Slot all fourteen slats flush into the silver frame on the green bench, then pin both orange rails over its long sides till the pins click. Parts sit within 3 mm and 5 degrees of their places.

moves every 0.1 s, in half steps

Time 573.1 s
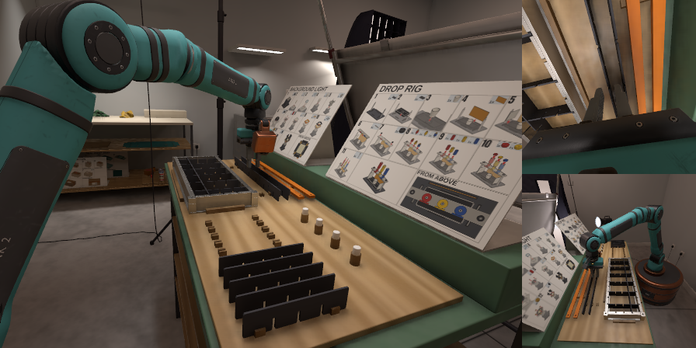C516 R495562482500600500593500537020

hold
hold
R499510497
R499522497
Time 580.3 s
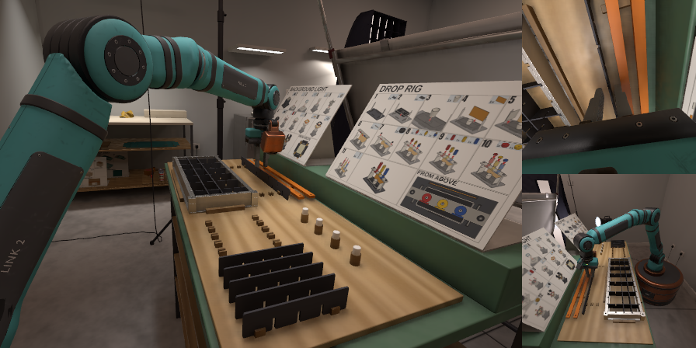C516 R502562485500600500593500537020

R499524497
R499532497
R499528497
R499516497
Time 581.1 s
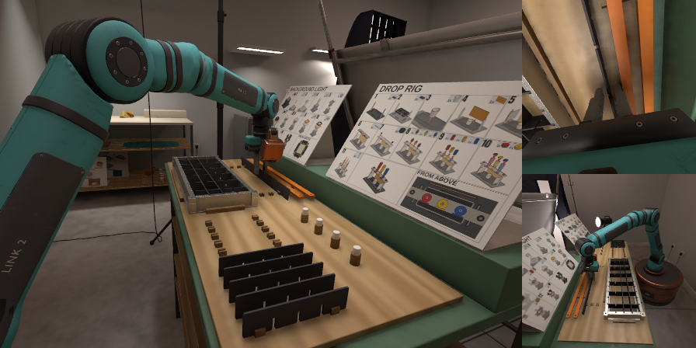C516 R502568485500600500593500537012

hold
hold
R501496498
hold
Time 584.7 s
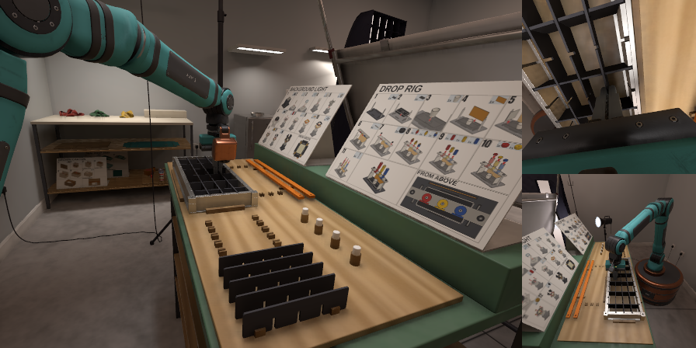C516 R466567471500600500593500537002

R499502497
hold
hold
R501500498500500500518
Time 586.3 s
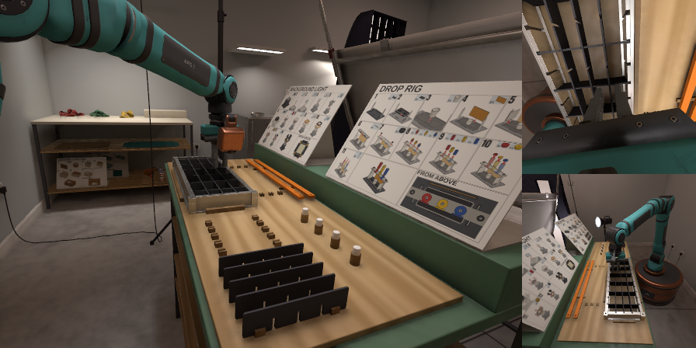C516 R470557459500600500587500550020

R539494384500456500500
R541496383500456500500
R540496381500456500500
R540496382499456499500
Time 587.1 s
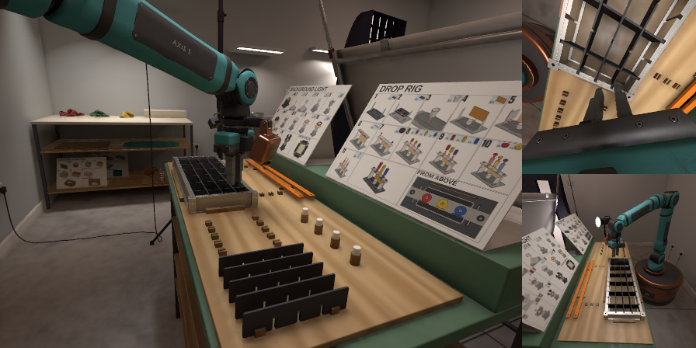C516 R485556417500600501546500589020

R540498382499456498500
R539498383499454498500
R539498382499454498500
R541498383499456498500
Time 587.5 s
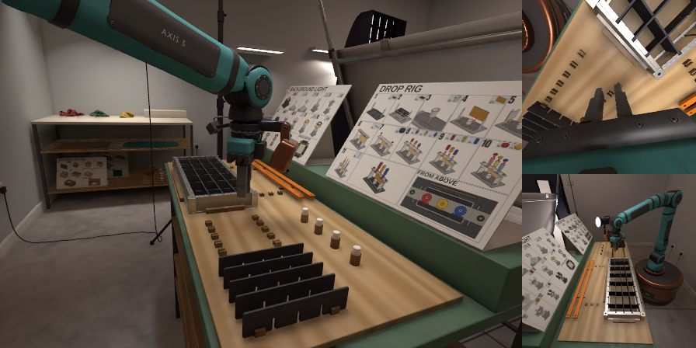C516 R493557396499600501519499598020

R541496384500456498500
R541498384498456498500
R540500384498456500500
R539504385498456500500
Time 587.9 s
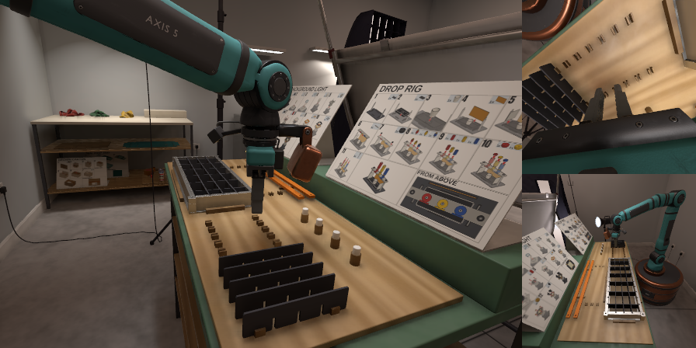C516 R500557375500600501491499600020

R536508393500458500500
R532514406498462498500
R524520432499472498500
R515524456498482499500
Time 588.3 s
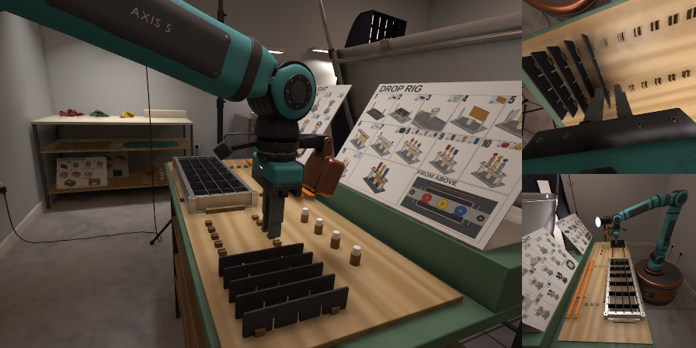C516 R507559357500600501467499594020

R505518479498490499500
hold
hold
hold
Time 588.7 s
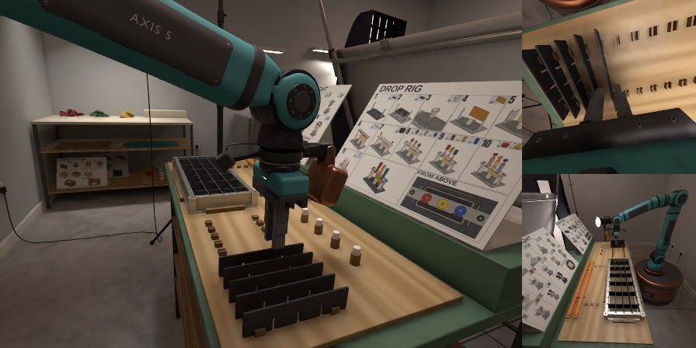C516 R507562355500600500463500593020

hold
hold
hold
R497498501
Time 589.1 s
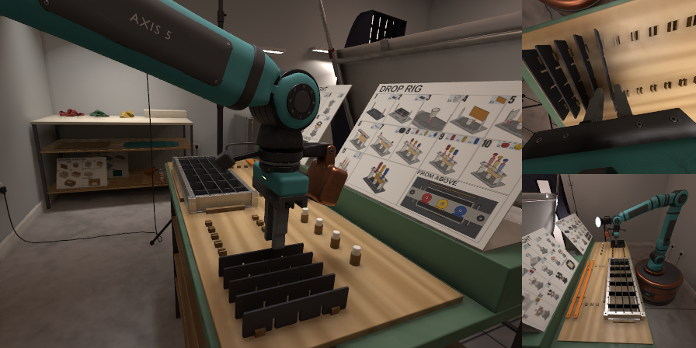C516 R507562355500600500463500593020

hold
hold
hold
R500512500
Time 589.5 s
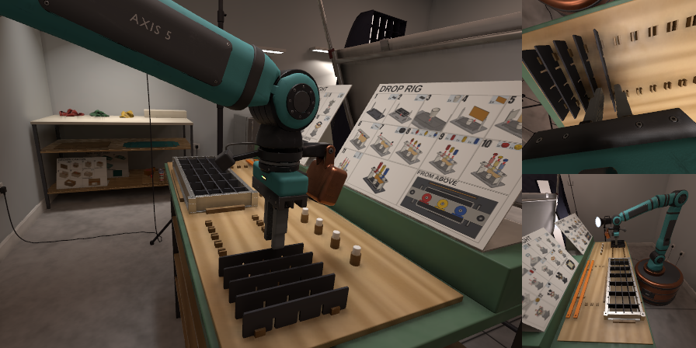C516 R507562355500600500463500593020

R499524502
R499532502
R498528499
R498518499
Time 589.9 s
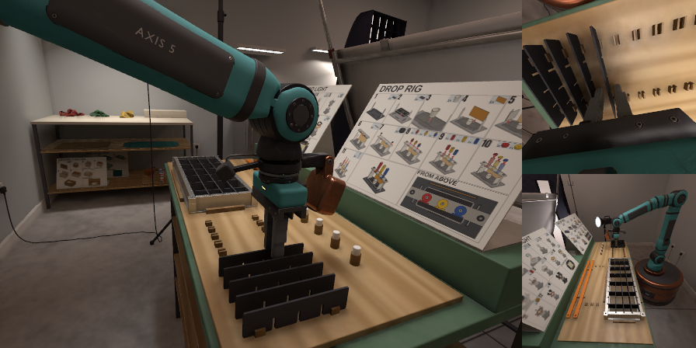C516 R507567355500600500463500593020

hold
hold
R498498499502500501480
hold
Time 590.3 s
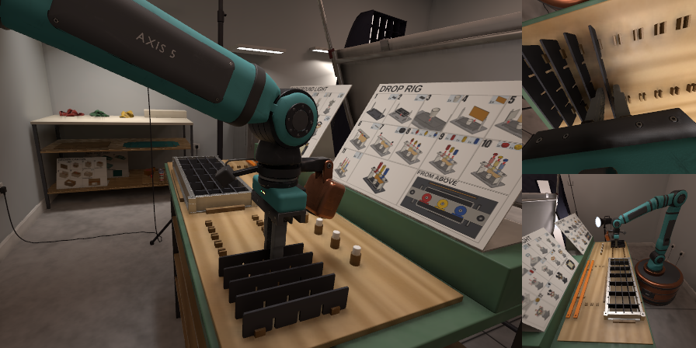C516 R507568355500600500463500593005

hold
hold
hold
hold
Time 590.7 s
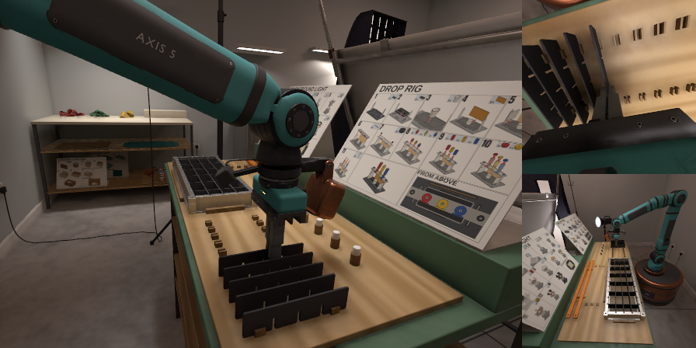C516 R507568355500600500463500593001

R498470499
R497442503
R489416522
R480414546
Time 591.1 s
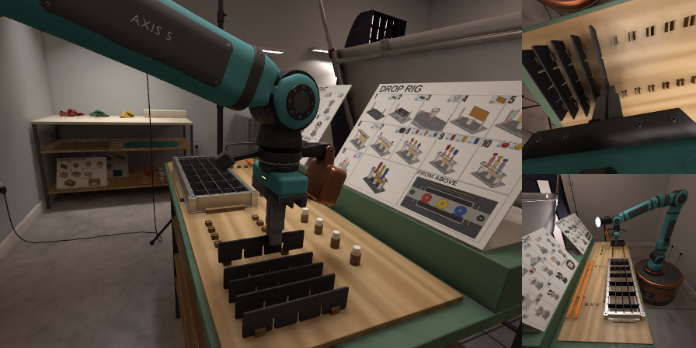C516 R507560356500600500463499593001

R469432578501500498500
R460460600
R453484613
R451494618
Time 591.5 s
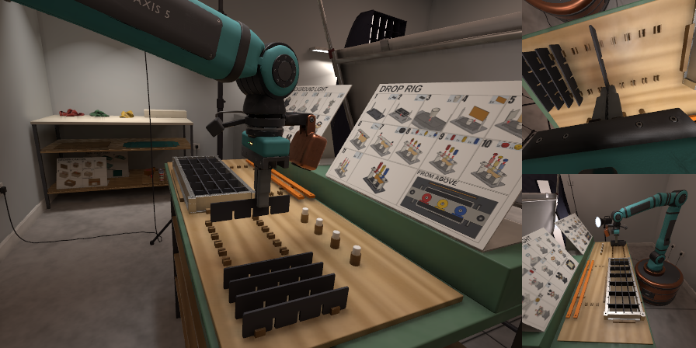C516 R500551373501600500463500593001

R451498618
R453498619503500499500
R453498619
R451498618
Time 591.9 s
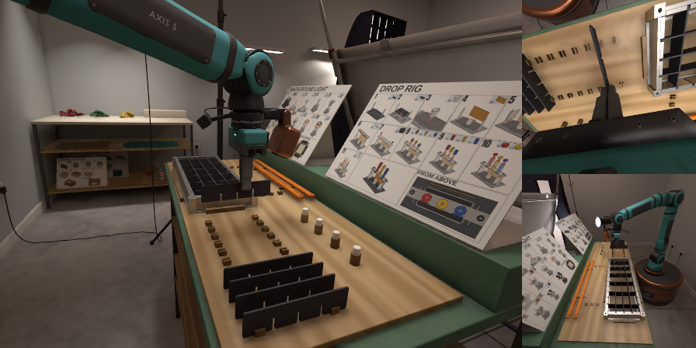C516 R492551395502600500463500593001

R451500618
R451500618
R453500619501500498500
R453498619
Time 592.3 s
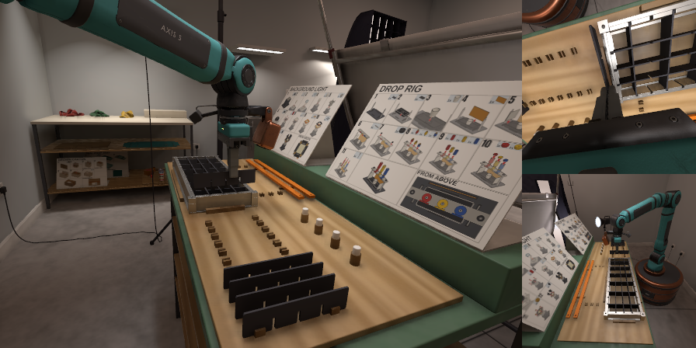C516 R483551417502600500463500593001

R453498617
R453500617
R453500617
R451498616503500499500
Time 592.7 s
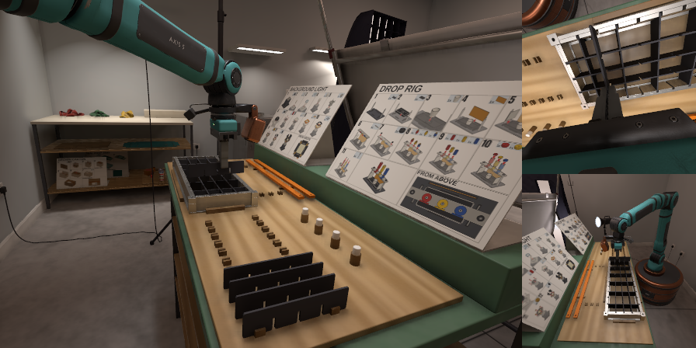C516 R474551439503600500463501593001

R451496616
R451496616
R453498617
R453500617
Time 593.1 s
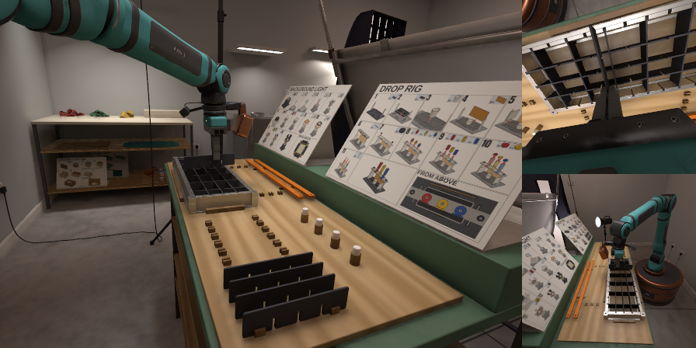C516 R466551460504600501463501593001

R454498615503500499500
R452498614
R452498614
R452500614
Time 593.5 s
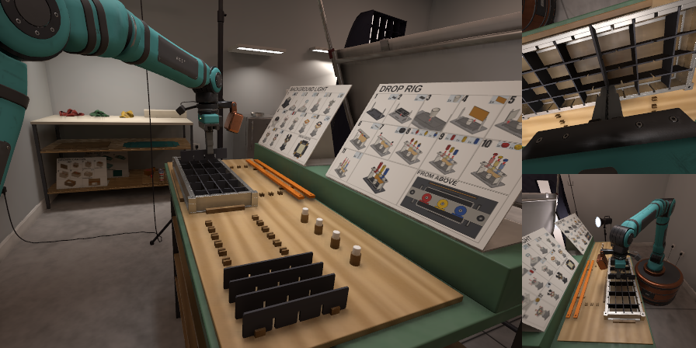C516 R457551482504600501463500593001

R455506607
R463510593
R473516567
R484520541
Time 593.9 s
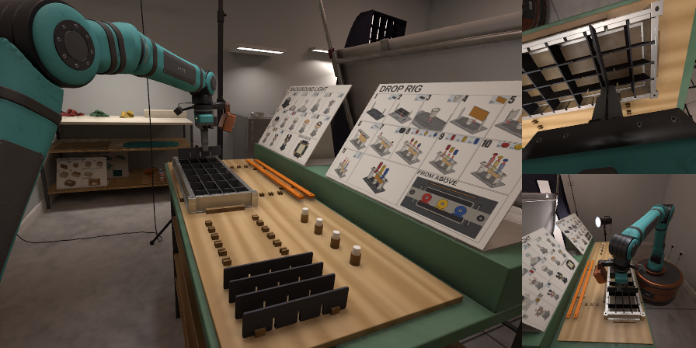C516 R450553500504600501463500593001

R491514518
hold
R498498499
R499496497501500498500
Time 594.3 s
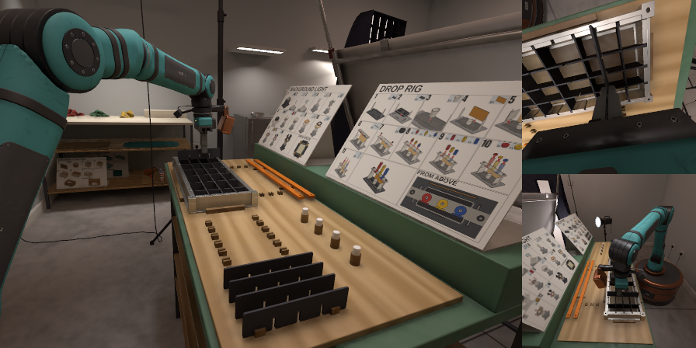C516 R449556503504600502463500593001

hold
hold
R501500498
R501504498
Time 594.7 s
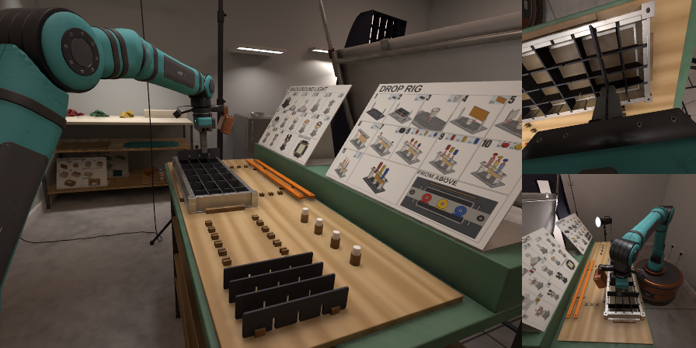C516 R449556503505600502463500593001

R501508498
R499510497
R497508497
R495504496
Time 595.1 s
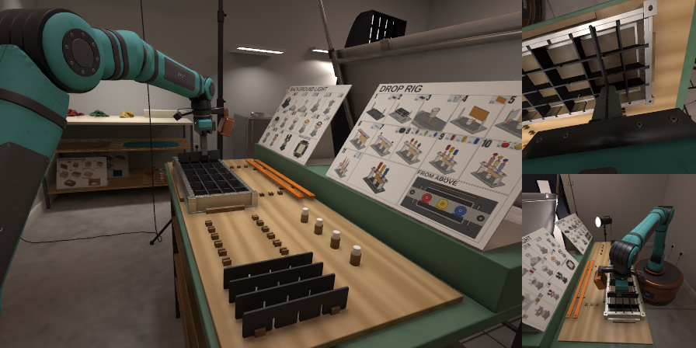C516 R449558503505600502463500593001

R495502496499500504500
R497504497497502507500
R501510498496502509500
R503516499
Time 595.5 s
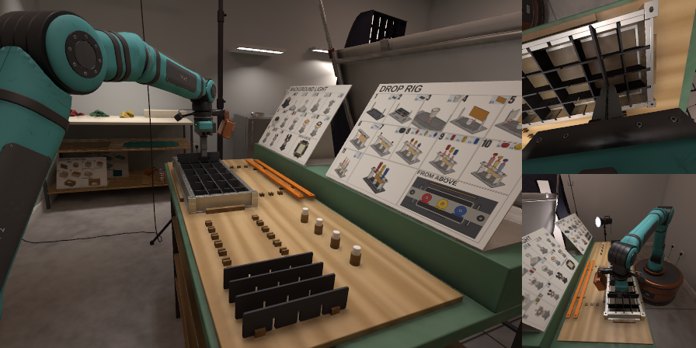C516 R449559503501600500463500593001

R503518499
R501520498502500501500
R499522497
R499524497
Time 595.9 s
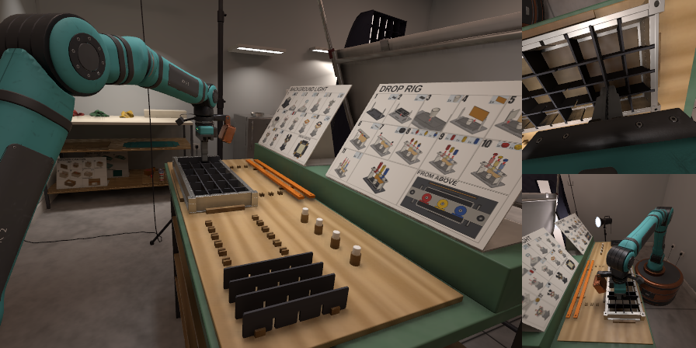C516 R449564503500600500463500593001

R499520497
R499516497
R499508497
hold
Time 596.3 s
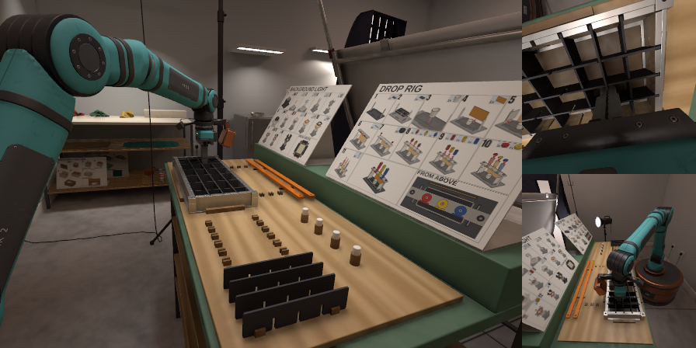C516 R449567503500600500463500593001

hold
R501502498500500500518
hold
hold
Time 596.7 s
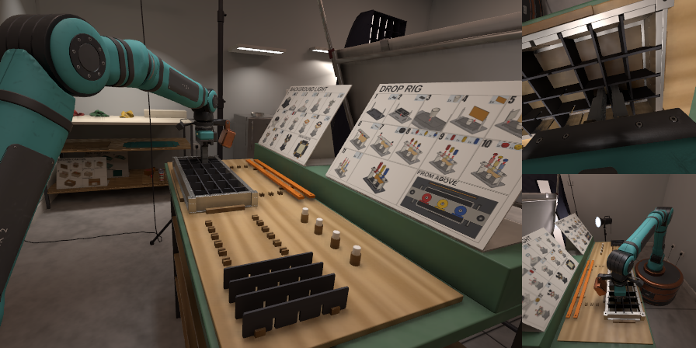C516 R449568503500600500463500593020

R499496497
hold
hold
hold
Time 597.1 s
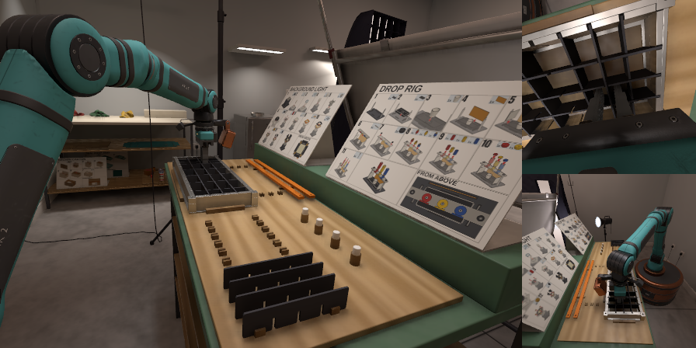C516 R449568503500600500463500593019

hold
hold
hold
hold
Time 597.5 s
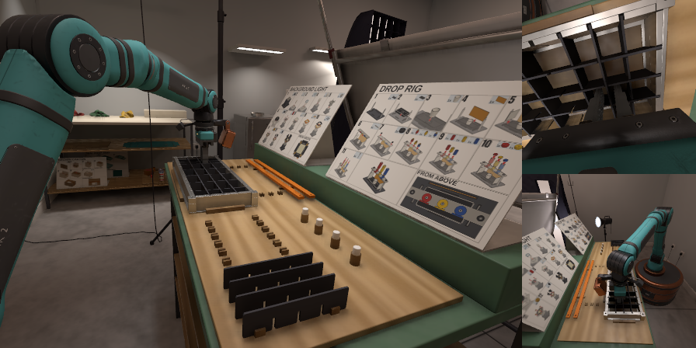C516 R449568503500600500463500593019

R500496496
hold
hold
hold
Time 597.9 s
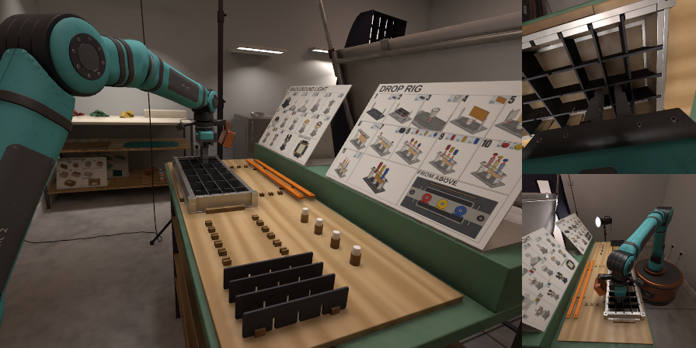C516 R449568502500600500463500593019

R501468496
R504442489
R516432455
R530446417
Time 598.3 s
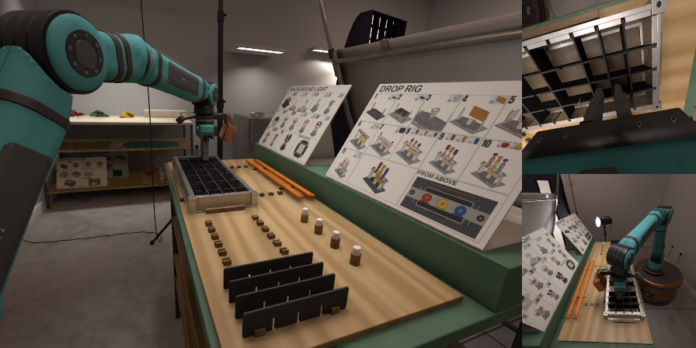C516 R450560500500600500463500593019

R541466389
R547482381
R546494378
R548498377
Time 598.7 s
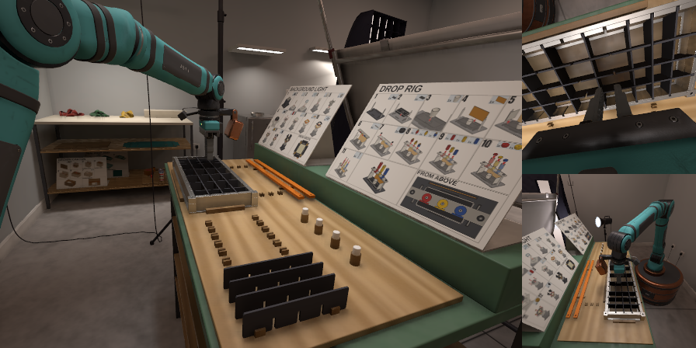C516 R458557480500600501463499593019

R546496376
R547496376
R546496378
R548496377
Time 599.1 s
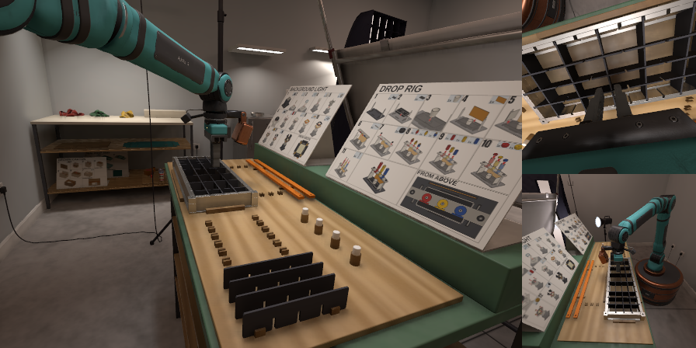C516 R467557457500600501463499593019

R548496377
R548496377
R546498378
R546498376
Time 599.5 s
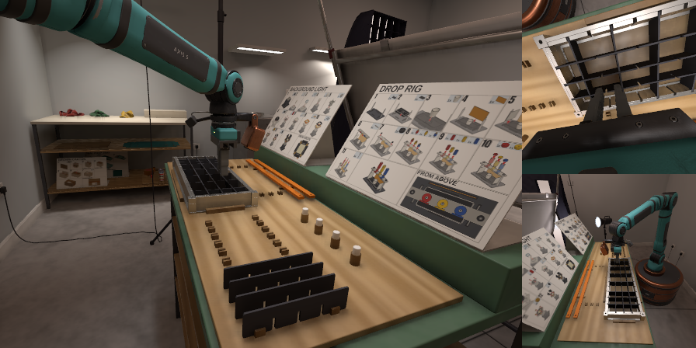C516 R476556435500600501463499593019

R546498376
R546496376
R548496379
R548496379
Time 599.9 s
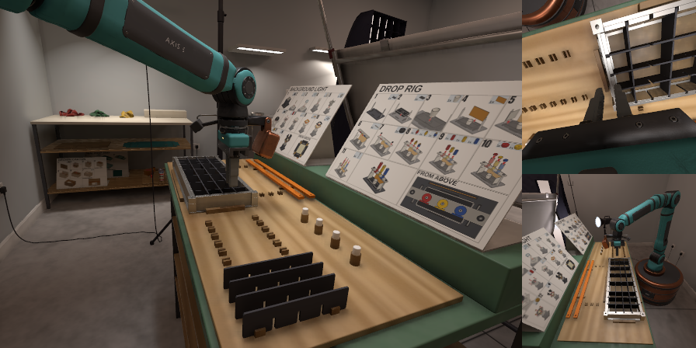C516 R484556413500600501463499593019

R548498377
R546496376
R546498376
R548498379
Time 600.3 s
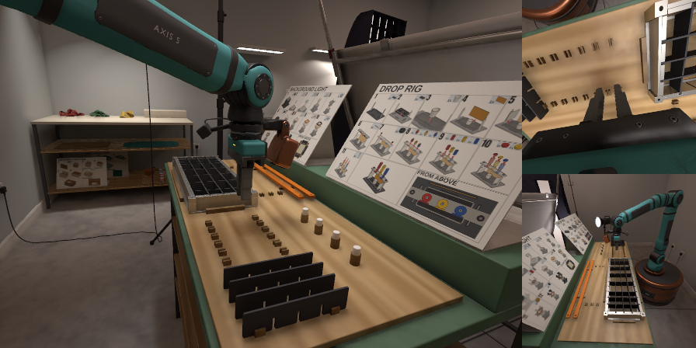C516 R493557391500600501463499593019

R548498379
R548498377
R548498377
R548500379
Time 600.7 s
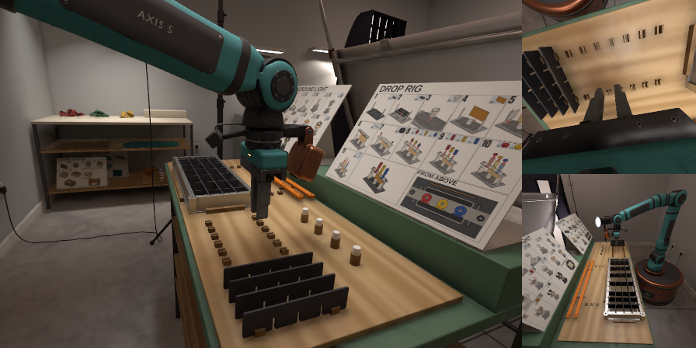C516 R502557368500600501463499593019

R544508388
R539514401
R528522427
R518524453
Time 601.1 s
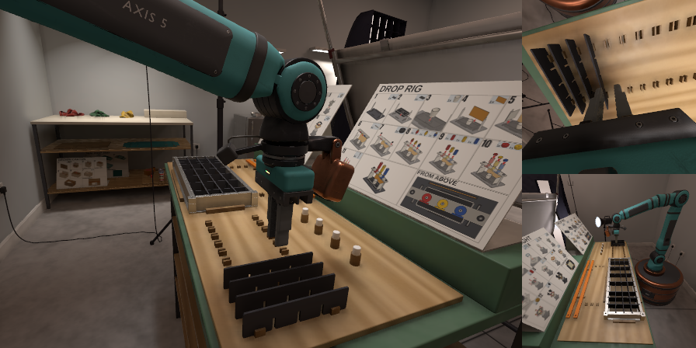C516 R509559350500600501463499593019

R508518480
R503508493
hold
hold
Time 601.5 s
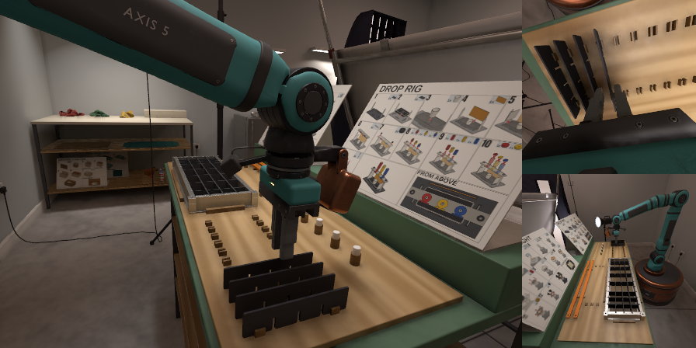C516 R510562348500600500463500593019

hold
hold
hold
R497498501
